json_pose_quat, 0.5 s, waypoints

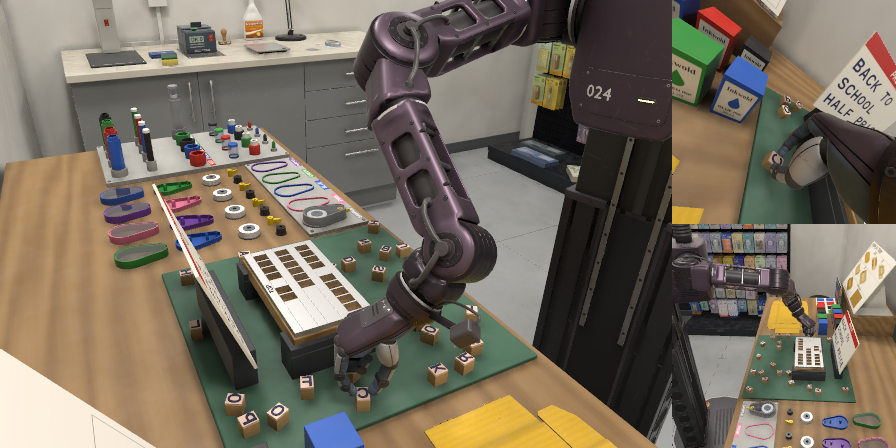R 547 -37 35, 0 0 -100, 79 -61 0, 4, tips 13 28 103, 13 52 104, 5 36 62, -8 34 55, -18 33 50. Base. Camera 867 297 491, -57 -68 -46, -77 64 0
{"arm": {"position": [0.547, -0.037, 0.035], "rotation": [0.002, 0.897, 0.441, 0.000], "gripper": 0.004, "thumb": [0.013, 0.028, 0.103], "index": [0.013, 0.052, 0.104], "middle": [0.005, 0.036, 0.062], "ring": [-0.008, 0.034, 0.055], "little": [-0.018, 0.033, 0.050]}, "base": [0.000, 0.000, 0.000]}

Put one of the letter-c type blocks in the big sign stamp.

{"arm": {"position": [0.547, -0.037, 0.031], "rotation": [-0.001, 0.899, 0.437, -0.002], "gripper": 0.013, "thumb": [0.013, 0.021, 0.104], "index": [0.012, 0.056, 0.105], "ring": [-0.009, 0.034, 0.055]}}
